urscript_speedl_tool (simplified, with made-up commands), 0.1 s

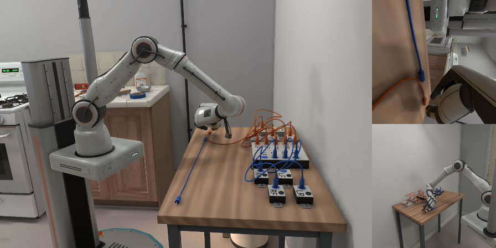R 89 451 1469, 18 56 81, -97 -4 24, 6, tips 21 46 176, 22 86 178, 9 62 105, -14 57 94, -30 56 84. Base. Camera 1347, -2 28 96, 100 6 0

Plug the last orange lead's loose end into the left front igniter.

speedl(in_tool([0.049, -0.001, 0.030, 0.00, 0.00, 0.00]), a=5)
rq_move(243)
set_thumb([0.000, 0.000, 0.000])
set_index([0.000, 0.000, 0.000])
set_middle([0.000, 0.000, 0.000])
set_ring([0.000, 0.000, 0.000])
set_little([0.000, 0.000, 0.000])
set_base([0.000, 0.000, 0.00])
